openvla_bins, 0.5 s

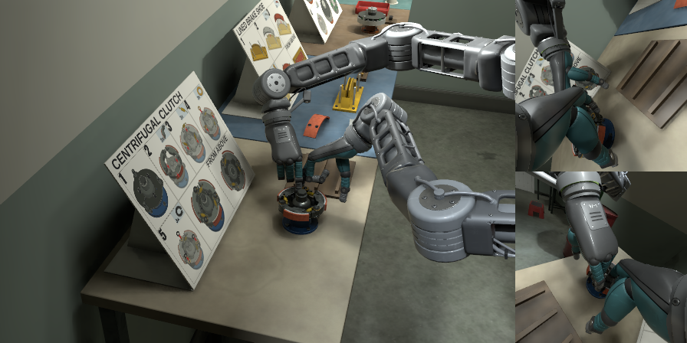R 83 25 1323, 12 84 53, 15 51 -84, 51, tips 15 4 126, 15 94 126, 7 45 64, -10 42 57. L 143 45 1289, -13 95 29, 92 22 -33, 56, tips 15 2 124, 15 -96 125, 6 -43 74, -10 -40 66. Base. Camera 802, 1 -84 -55

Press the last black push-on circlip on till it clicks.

128 125 127 128 128 128 134 128 126 127 128 130 128 128 127 130 128 128 129 128 128 128 128 128 128 142 128 128 128 128 128 128 128 128 128 128 128 128 128 128 128
